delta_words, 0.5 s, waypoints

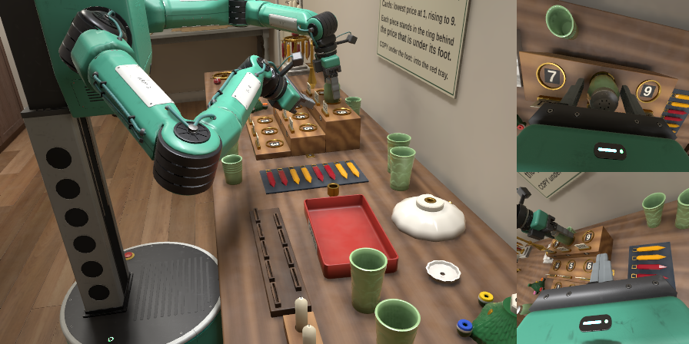R 110 366 1096, 68 52 51, 37 36 -86, 0. L 212 419 1355, 17 99 1, 13 -1 -99, 70. Base. Camera 1313, -3 46 89, 100 6 0

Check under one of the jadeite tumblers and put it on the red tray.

R right 0 L right 25 up 71 away 31 B500500500
